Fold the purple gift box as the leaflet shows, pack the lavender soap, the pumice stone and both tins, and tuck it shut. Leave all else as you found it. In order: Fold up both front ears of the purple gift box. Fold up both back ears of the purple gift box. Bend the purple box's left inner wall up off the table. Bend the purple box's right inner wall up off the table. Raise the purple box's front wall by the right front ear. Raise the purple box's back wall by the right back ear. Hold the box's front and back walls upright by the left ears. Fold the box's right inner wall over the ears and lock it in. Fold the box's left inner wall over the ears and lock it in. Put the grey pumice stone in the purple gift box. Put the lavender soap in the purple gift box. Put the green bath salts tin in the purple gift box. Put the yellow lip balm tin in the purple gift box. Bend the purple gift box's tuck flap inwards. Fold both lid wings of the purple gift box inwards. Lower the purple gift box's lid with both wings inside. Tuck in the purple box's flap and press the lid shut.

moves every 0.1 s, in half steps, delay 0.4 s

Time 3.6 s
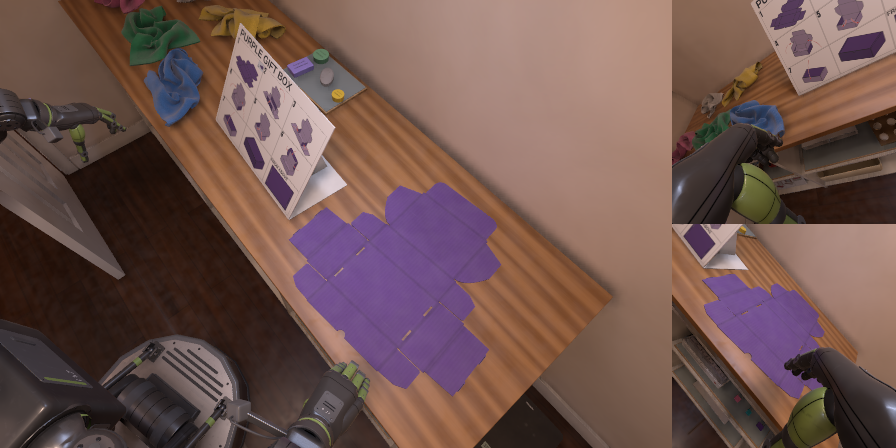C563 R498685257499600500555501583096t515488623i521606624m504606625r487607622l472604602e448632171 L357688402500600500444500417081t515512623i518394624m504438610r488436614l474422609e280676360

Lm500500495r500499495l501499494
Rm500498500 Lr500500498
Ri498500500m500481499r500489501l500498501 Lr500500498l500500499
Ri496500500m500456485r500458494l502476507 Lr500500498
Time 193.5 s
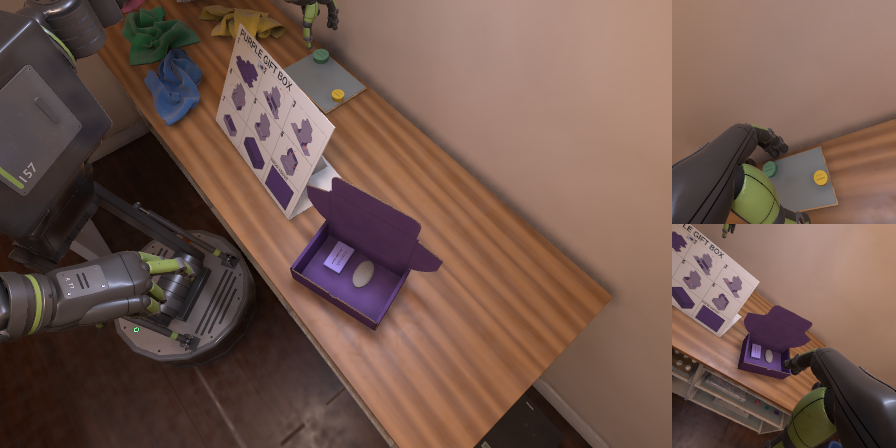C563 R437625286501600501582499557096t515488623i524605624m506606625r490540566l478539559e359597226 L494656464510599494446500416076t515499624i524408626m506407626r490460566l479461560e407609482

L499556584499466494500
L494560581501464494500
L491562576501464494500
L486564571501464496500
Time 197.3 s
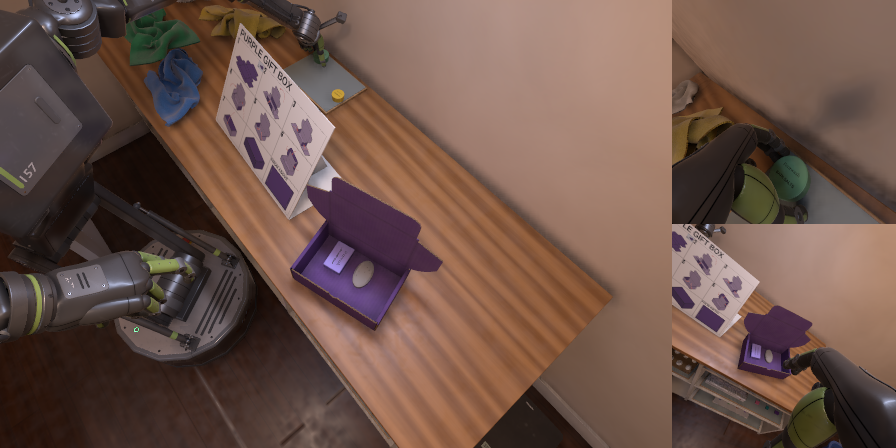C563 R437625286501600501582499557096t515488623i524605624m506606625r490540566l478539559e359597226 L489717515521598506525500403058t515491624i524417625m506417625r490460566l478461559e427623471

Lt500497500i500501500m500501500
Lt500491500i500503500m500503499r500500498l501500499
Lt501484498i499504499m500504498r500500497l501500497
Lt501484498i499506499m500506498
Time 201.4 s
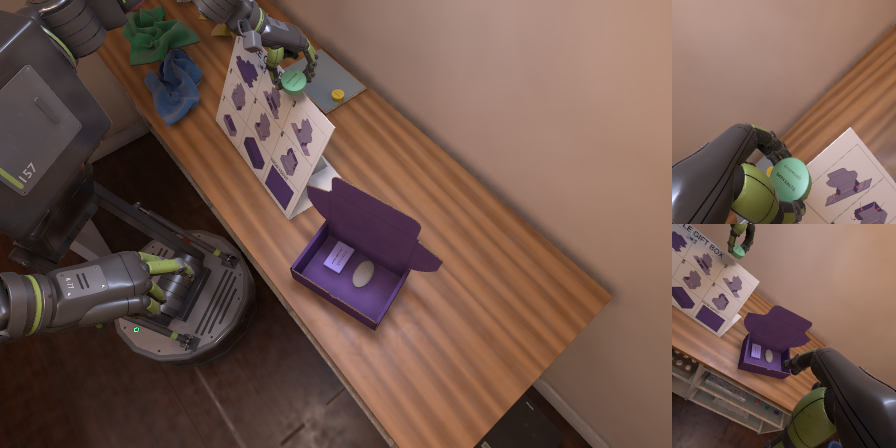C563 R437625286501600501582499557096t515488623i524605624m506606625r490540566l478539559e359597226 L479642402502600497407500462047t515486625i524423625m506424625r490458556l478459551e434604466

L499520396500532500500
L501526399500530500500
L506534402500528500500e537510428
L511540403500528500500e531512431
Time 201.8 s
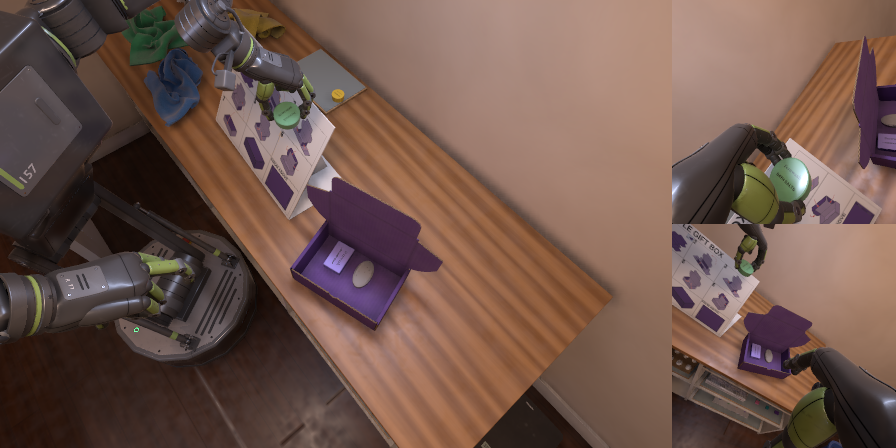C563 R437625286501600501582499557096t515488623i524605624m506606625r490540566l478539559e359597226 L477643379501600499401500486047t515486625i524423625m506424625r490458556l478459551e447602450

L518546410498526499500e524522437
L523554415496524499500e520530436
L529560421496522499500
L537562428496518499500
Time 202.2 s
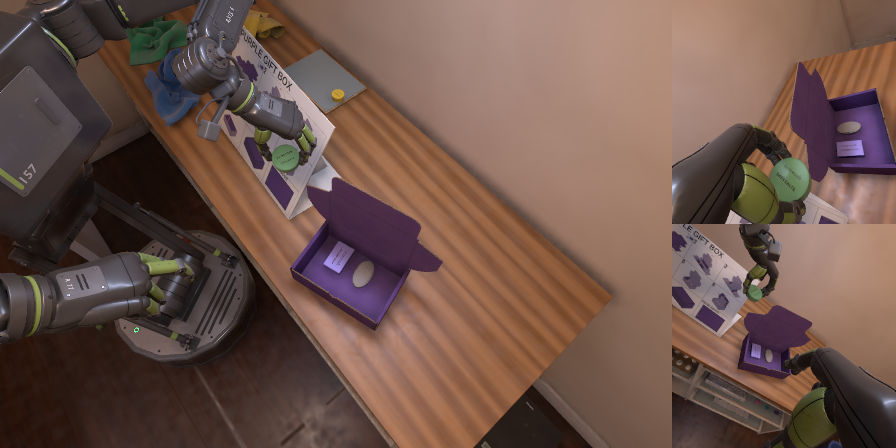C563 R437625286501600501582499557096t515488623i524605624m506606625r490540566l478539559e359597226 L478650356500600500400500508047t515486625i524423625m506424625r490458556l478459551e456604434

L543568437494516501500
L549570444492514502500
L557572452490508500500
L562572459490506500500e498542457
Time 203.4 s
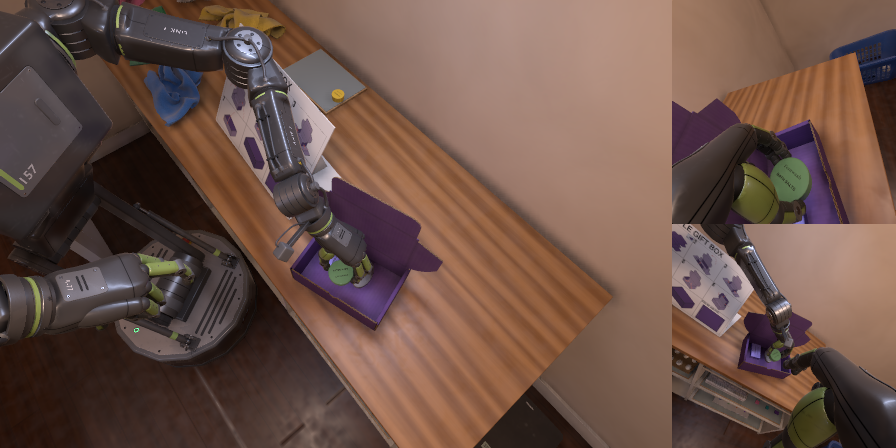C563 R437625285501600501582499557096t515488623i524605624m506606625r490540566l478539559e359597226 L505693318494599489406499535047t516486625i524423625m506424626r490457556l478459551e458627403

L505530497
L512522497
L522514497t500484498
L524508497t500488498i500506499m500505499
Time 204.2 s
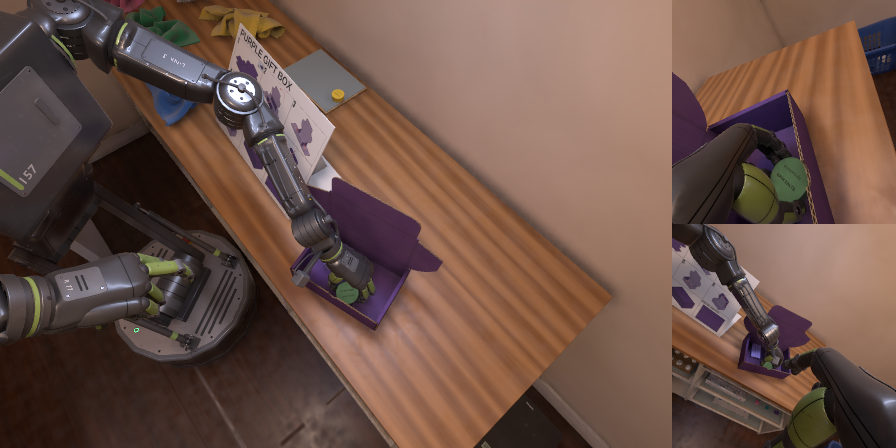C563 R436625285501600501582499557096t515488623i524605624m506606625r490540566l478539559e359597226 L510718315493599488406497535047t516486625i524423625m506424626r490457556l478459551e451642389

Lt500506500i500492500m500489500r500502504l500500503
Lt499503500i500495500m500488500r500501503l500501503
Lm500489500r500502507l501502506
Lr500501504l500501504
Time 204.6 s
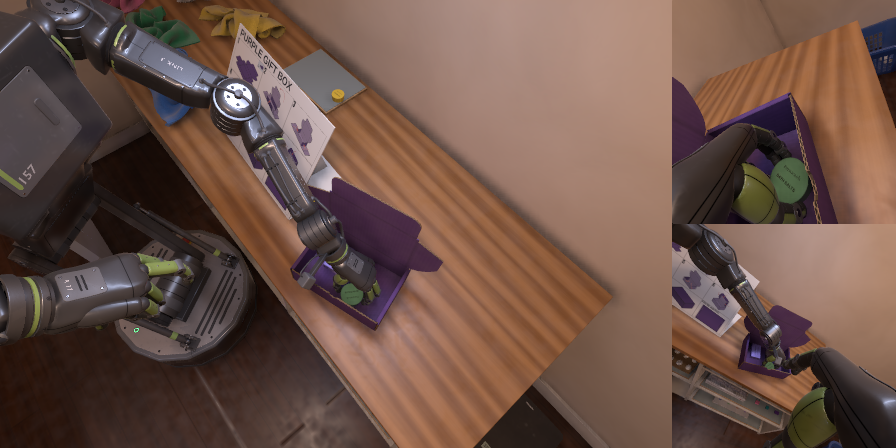C563 R437625285501600501582499557096t515488623i524605624m506606625r490540566l478539559e359597226 L512719314493599488406498535052t516489625i524421625m506423625r490457556l478459551e451642388

Ll500500503
Lt500499500r500500502l500500502
Lr500500502
Lm500499501r500500502
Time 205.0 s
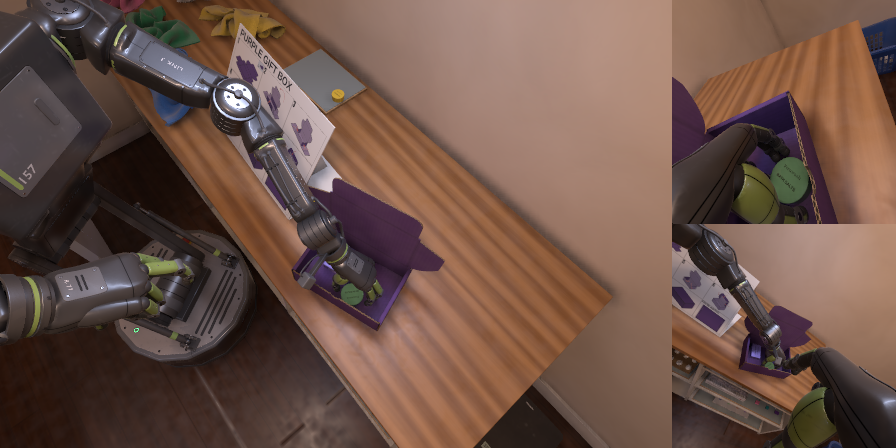C563 R437625285501600501582499557096t515488623i524605624m506606625r490540566l478539559e359597226 L512719314493599488406498535064t515492625i524415625m506413625r490459561l478460555e451642388

L499494502m499500501r500500502l501500501
L497476503m499501501r500500502
L499450502m500502501l500500501e516470517
L499422502503500497500m500503500e523452521
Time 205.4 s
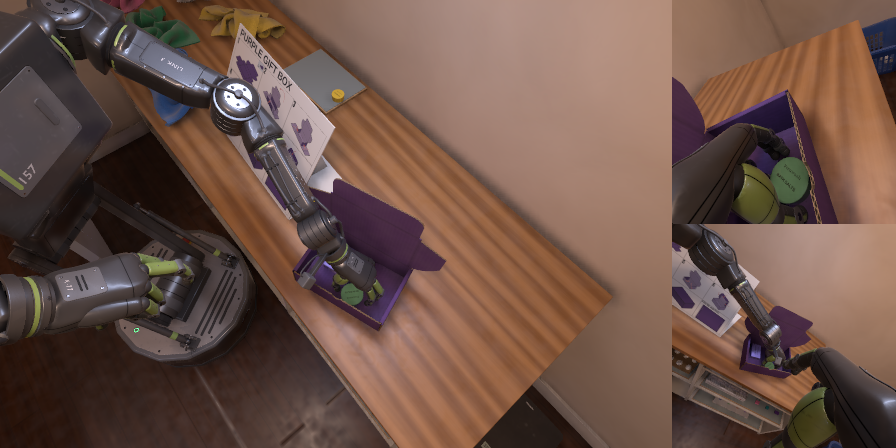C563 R437625285501600501582499557096t515488623i524605624m506606625r490540566l478539559e359597226 L512719314493599488406498535064t515492625i524415625m506411625r490460563l478460558e451642388

L496402501505498495500m501503500e524446523
L491396504507500494500e522448524
L484396510507502494500e519444530
L470406521505506497500e517446545
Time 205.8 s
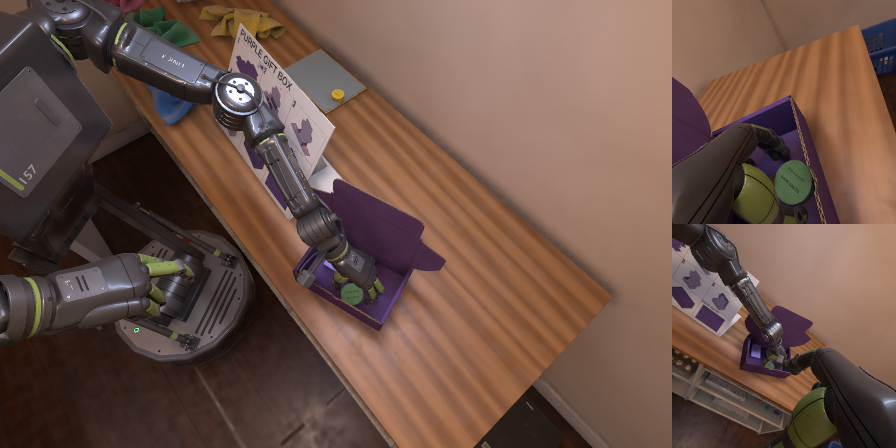C563 R437625285501600501582499557096t515488623i524605624m506606625r490540566l478539559e359597226 L512712314493599488406498535063t515492625i524415625m506412626r490460566l479460559e454636392

L454412533502512500500e514450562
L446418541502514500500
L445422546502514501500
L445424548500516502500
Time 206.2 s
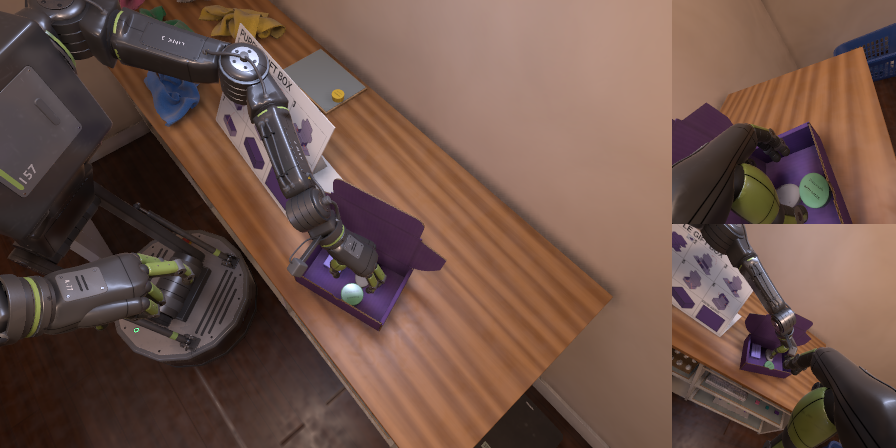C563 R437625285501600501582499557096t515488623i524605624m506606625r490540566l478539559e359597226 L510693315498600493406500535062t515492625i524415625m507414626r490460566l478461559e458627397

L446424551500516502500
L447426555502514500500e491458568
L452428560502512500500e485458569
L458432569502512501500
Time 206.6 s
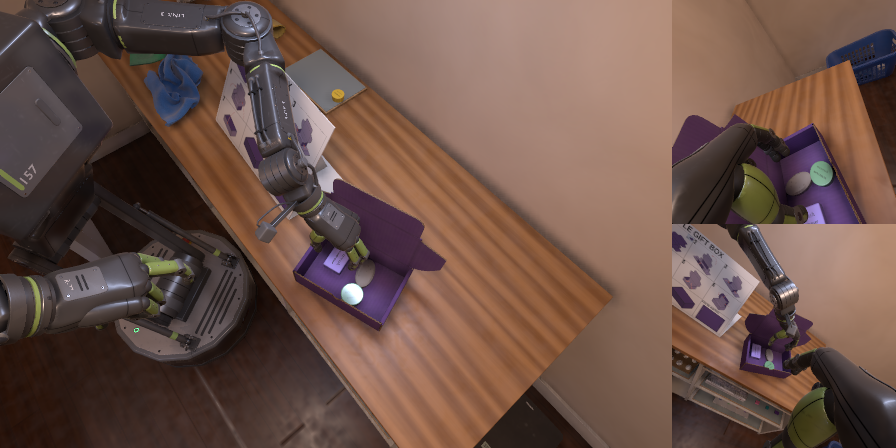C563 R437625286501600501582499557096t515488623i524605624m506606625r490540566l478539559e359597226 L500675323498600495410501543062t515492625i524415625m507414626r490460566l478461559e460617412

L464436576502510501500
L474440584502508501500
L484448590502508501500
L495458594502506500500
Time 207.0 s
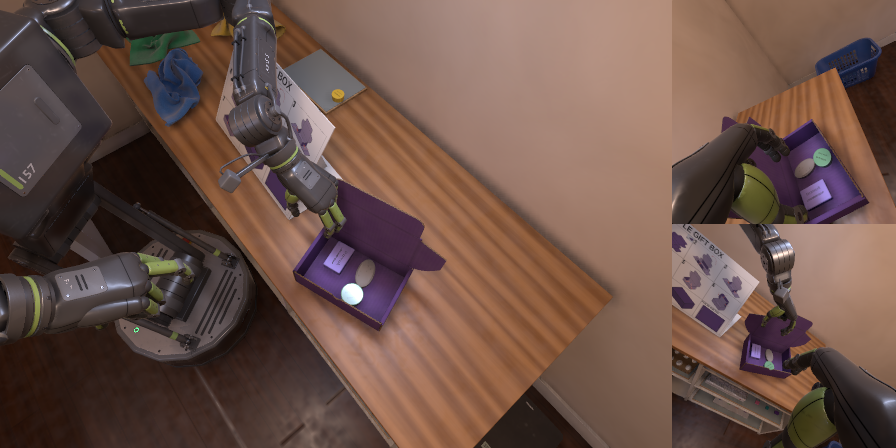C563 R437625285501600501582499557096t515488623i524605624m506606625r490540566l478539559e359597226 L488657337499600496415501553062t515492625i524415625m507414626r490460566l478460559e457606431

L504466598
L511474600502500500500e448496569
L517482601e445498566
L523490599502498500500
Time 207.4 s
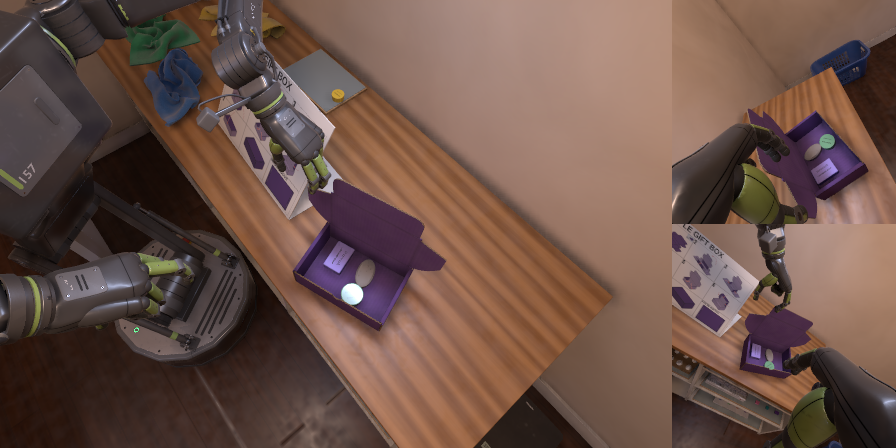C563 R437625286501600501582499557096t515488623i524605624m506606625r490540566l478539559e359597226 L483646355499600498419500558062t515492625i524415625m507414626r490460566l478461559e448603449

L527496598
L531502598502496500500
L533506597502494500500
L532512595502494500500
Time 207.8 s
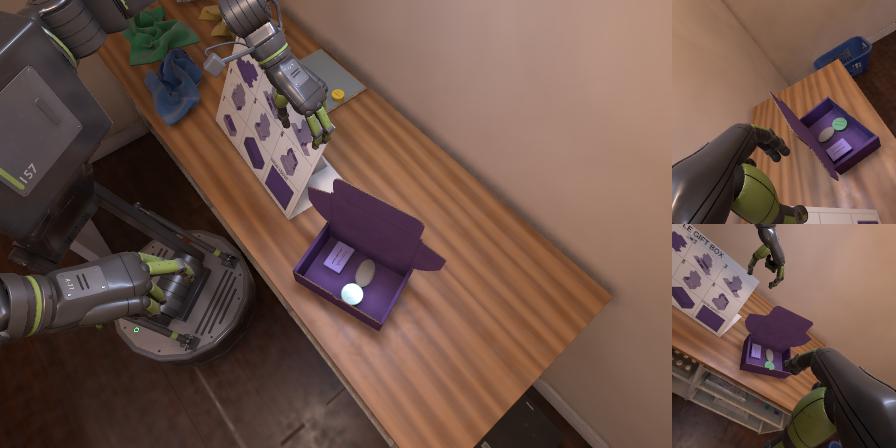C563 R437625286501600501582499557096t515488623i524605624m506606625r490540566l478539559e359597226 L486641377500600499419501558062t515492625i524415625m507414626r490460566l478460559e436603464

L534518595502494500500
L534522593502494500500
L534526593501494498500
L531530591501494498500
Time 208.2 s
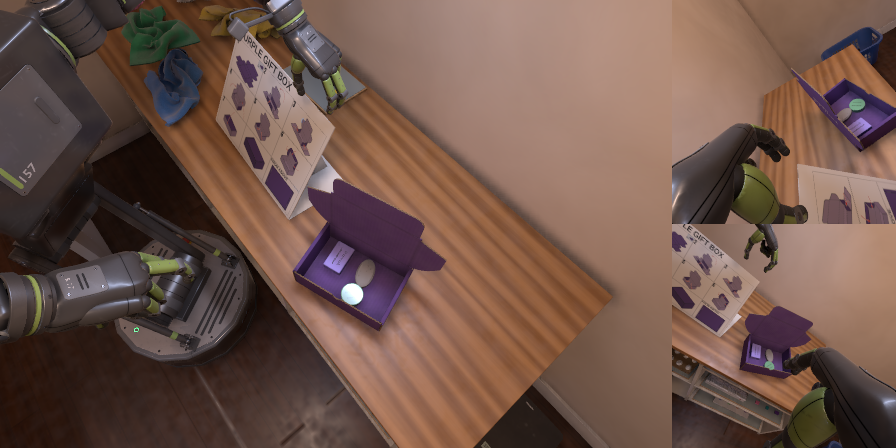C563 R437625286501600501582499557096t515488623i524605624m506606625r490540566l478539559e359597226 L494642398500600500417500555062t515492625i524415625m507414626r490460566l478460559e426606472

L531536589504492499500
L528540586504492499500
L526546584501492498500
L521550583501492498500
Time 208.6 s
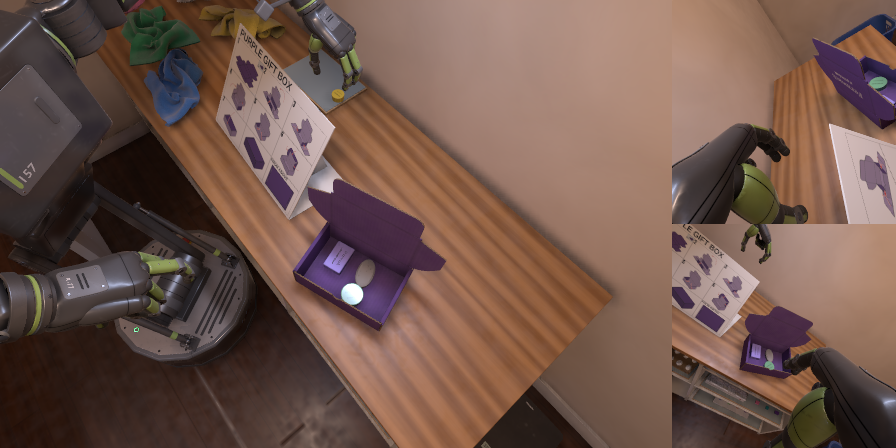C563 R437625286501600501582499557096t515488623i524605624m506606625r490540566l478539559e359597226 L502648418501600500415500552062t515492625i524415625m507414626r490460566l478460559e420608477

L516556580502490500500
L512562577502490500500
L506566572501492498500
L497572568501492498500
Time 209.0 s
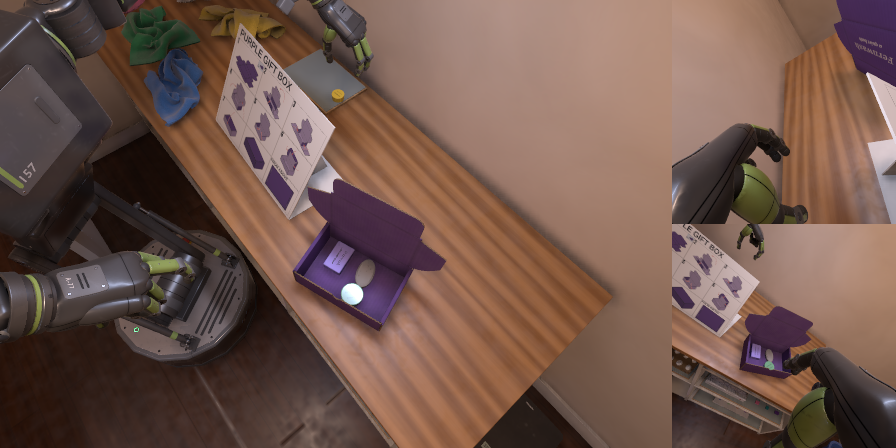C563 R437625286501600501582499557096t515488623i524605624m506606625r490540566l478539559e359597226 L508658438501600502412500547062t515492625i524415625m507414626r490460566l478460559e417610478

L490576562501490498500
L484580555502490500500
L478582548502492500500
L473584545504492499500
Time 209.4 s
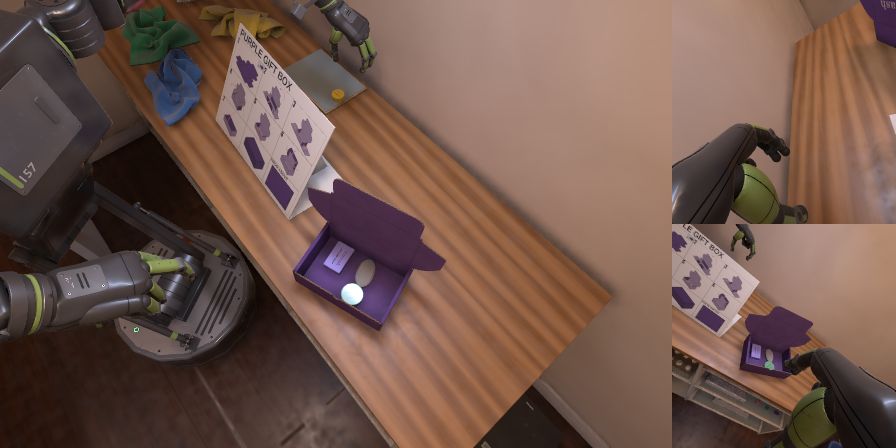C563 R437625286501600501582499557096t515488623i524605624m506606625r490540566l478539559e359597226 L511672454501600503409500541062t515492625i524415625m507414626r490460566l478460559e416611479

L473578541503492497500
L481548525
L492514508500498500500
hold
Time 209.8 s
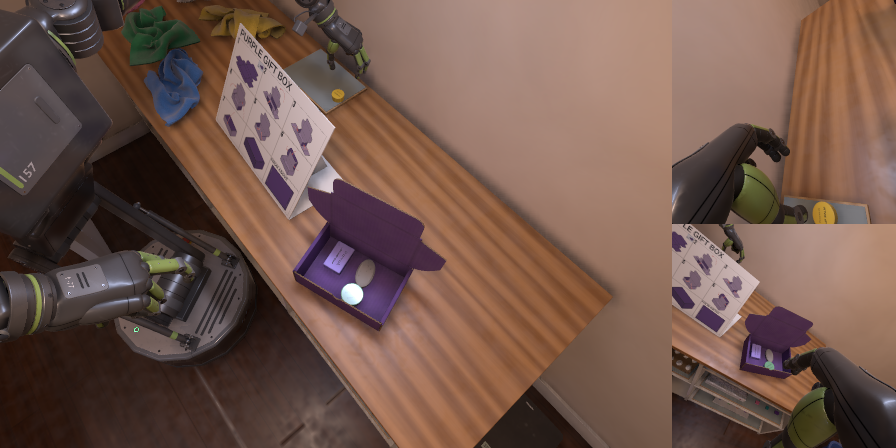C563 R437625286501600501582499557096t515488623i524605624m506606625r490540566l478539559e359597226 L507691466501600504406500535062t515492625i524415625m507414626r490460566l478460559e415614479

hold
hold
hold
L494524501t500498500i500502500m500502500
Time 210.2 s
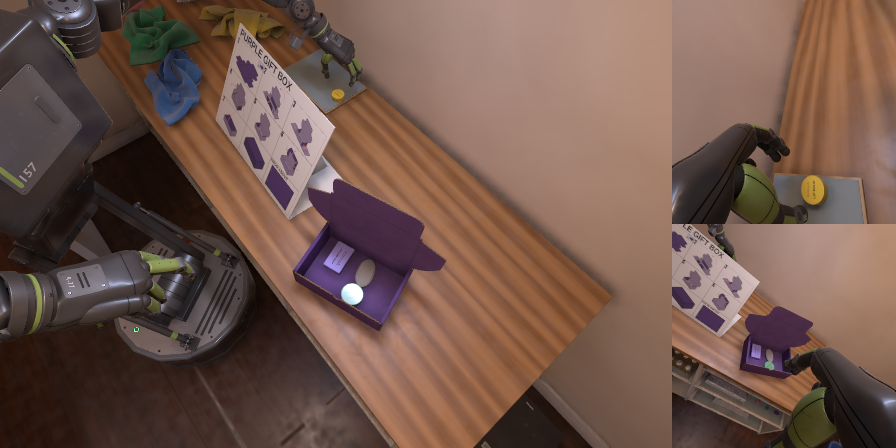C563 R437625286501600501582499557096t515488623i524605624m506606625r490540566l478539559e359597226 L505700471502600505405500531062t515492625i524415625m507414626r490460566l478461559e416615479

L489550505t500493500i499504500m500504499r500500499l501500499
L489556507t500498500i500502500m500502499r499500500l501500500
L493548506t500493499i500504500m500504499r500500499l501500499
L496542501t500502500i500499500m500499500r500500501l500500501
L498536499
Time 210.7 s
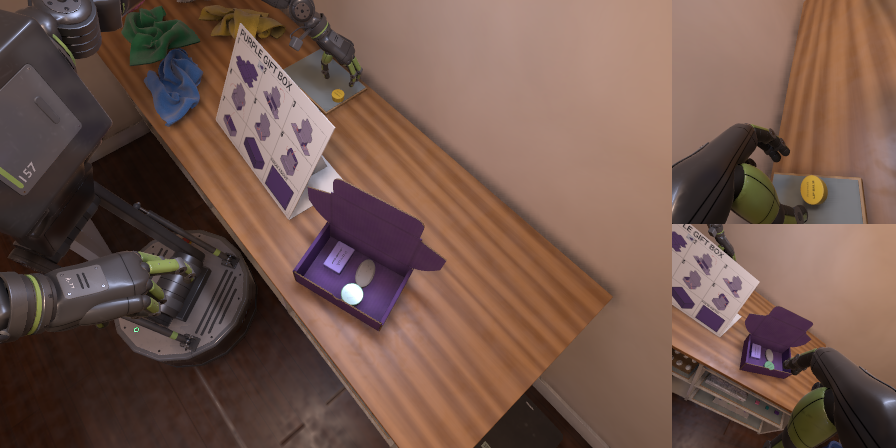C563 R437625286501600501582499557096t515488623i524605624m506606625r490540566l478539559e359597226 L504704471501600505405500532060t515491625i524416625m507415626r490460566l478461559e417617478

L498520499
L498504499
hold
Lt500495500i500505500m500505500
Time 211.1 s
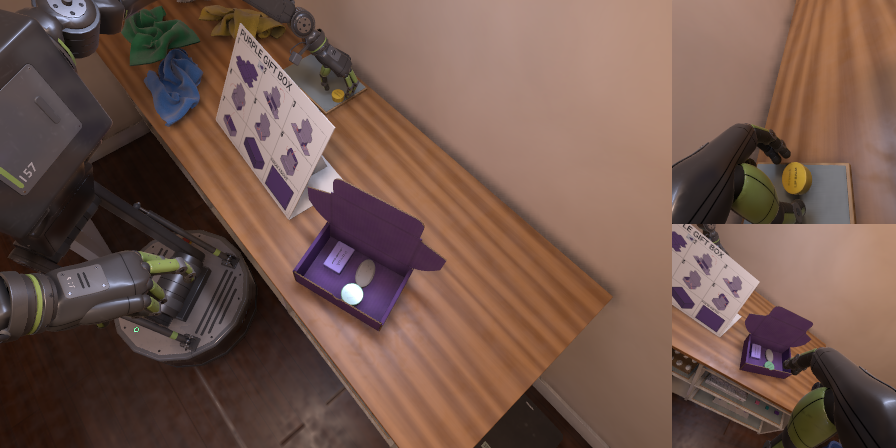C563 R437625286501600501582499557096t515488623i524605624m506606625r490540566l478539559e359597226 L503715472501600505405500532053t515487624i524418625m507418625r490460566l479461559e420622475

hold
Li500505500
Lt500496500i500505500m500505500
Lt500496500i500505500
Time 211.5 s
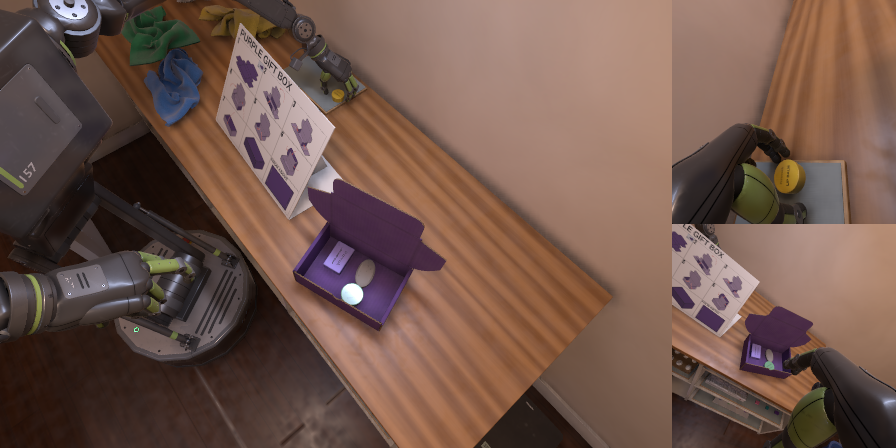C563 R437625286501600501582499557096t515488623i524605624m506606625r490540566l478539559e359597226 L503717472501600505405500532056t515489625i524418625m507417625r490460566l479461560e420622475

Lt500496500i500505500m500505500
Lt500496500i500505500m500504500
Lt500496500i500505500m500504500
Lt500495500i500505500m500504500
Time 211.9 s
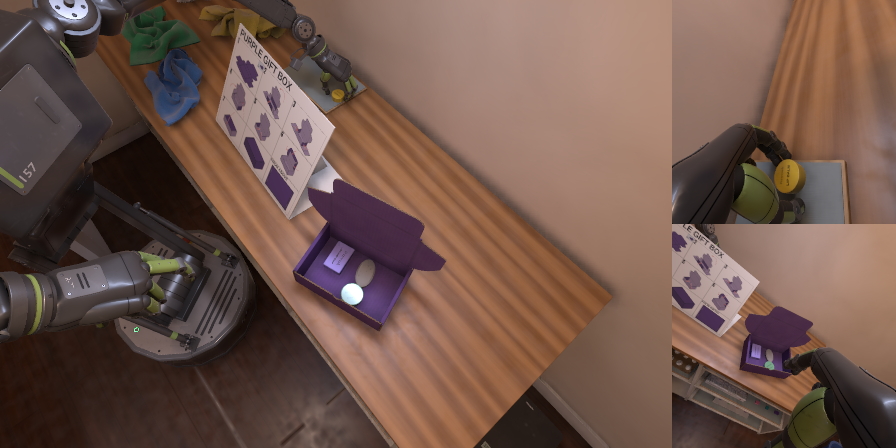C563 R437625286501600501582499557096t515488623i524605624m506606625r490540566l478539559e359597226 L503717472501600505405500532043t515483625i524425625m507424625r490460566l479461560e420622475

Lt499500500i500500499m500504501
Li500499500m500504501
Lt500494499i500503500m500501500r500500499
Lt501487497i499506499m500502498r500500497l500500498
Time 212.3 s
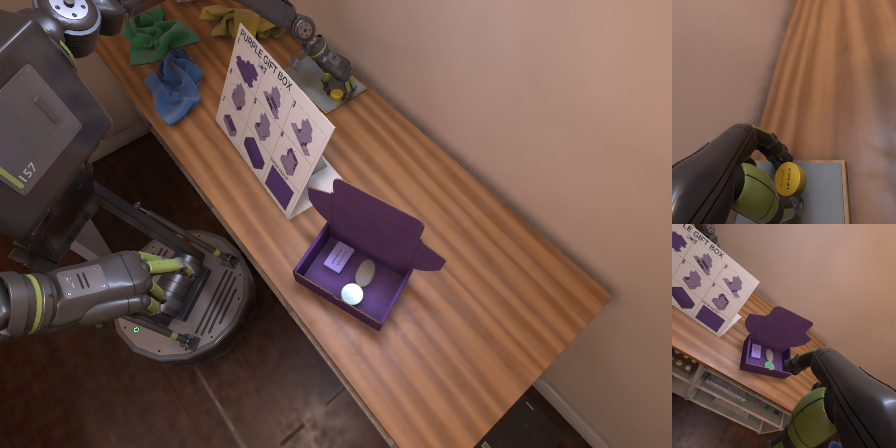C563 R437625286501600501582499557096t515488623i524605624m506606625r490540566l478539559e359597226 L503717472501600505405500531036t515480625i524429626m507429625r490460566l479461560e420622475

Lt501486498i499507499m499503498
L498492499t501488498r500500497l501500497
L498468499i499507499m500505498r500500497
L498446500r500500497l501499498
L498458499i499508498r500500497l501500498
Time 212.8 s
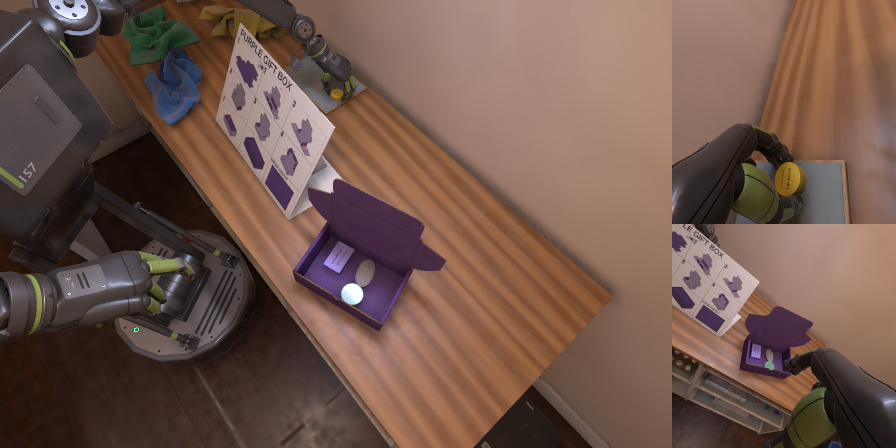C563 R437625286501600501582499557096t515488623i524605624m506606625r490540566l478539559e359597226 L503717472501600505405500531034t515478624i524429626m506429625r490460564l478460558e420622475

Lt501488497r500500497l500500498
L498496499l500500498
Lt501487498m500505499r500499497l500500498
Lt501486498l500499498
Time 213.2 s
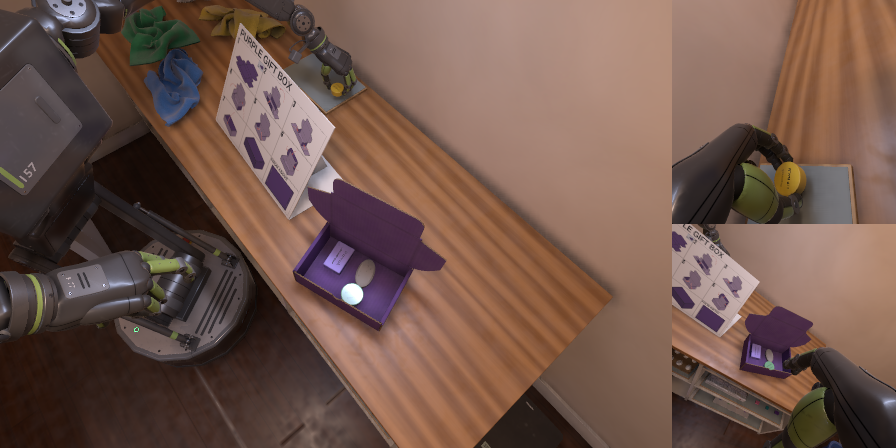C563 R437625286501600501582499557096t515488623i524605624m506606625r490540566l478539559e359597226 L503710473502600505405500531034t515478625i524429626m506430625r490460561l479460556e418619477

Ll500499498
L498494499t501486497r499499499
Lm499506498r499499499l500499499
Lt502485497l500499499
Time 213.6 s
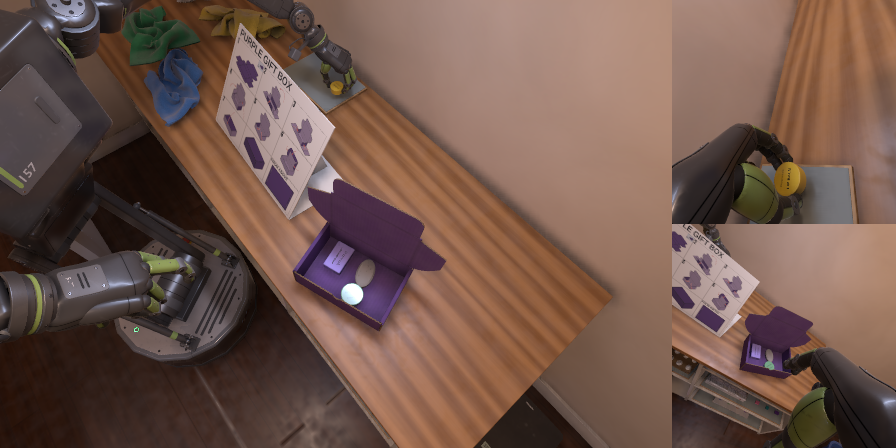C563 R437625286501600501582499557096t515488623i524605624m506606625r490540566l478539559e359597226 L503709472501600505405500532034t515479624i524430625m507430625r490459558l479460553e418618477

Li499508498r500499499
Lr500498499
Li499509498
L503476487
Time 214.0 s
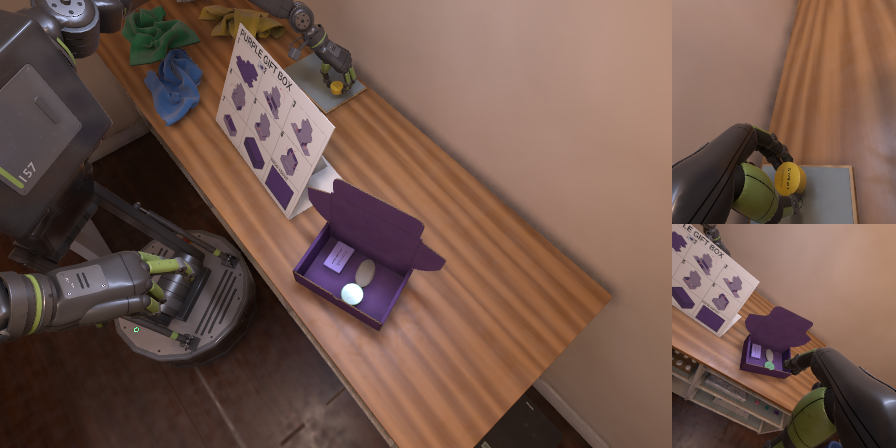C563 R437625286501600501582499557096t515488623i524605624m506606625r490540566l478539559e359597226 L503709472501600505405500531033t515478625i524430625m506430625r490458556l478458551e418618477

L511438469
L518412455498502500500
L519404448
L516406445
